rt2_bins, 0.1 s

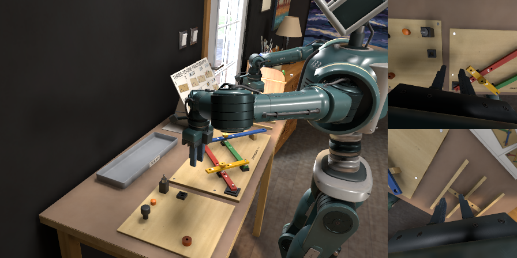R 389 -400 99, 0 0 -100, 76 -65 0, 30. L 419 220 105, 0 -1 -100, -20 -98 1, 30. Base. Camera 102 1058 642, 33 -84 -43, -92 -39 4

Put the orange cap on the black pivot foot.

0 128 128 128 128 128 128 185 139 147 126 128 128 153 185 128 128 128
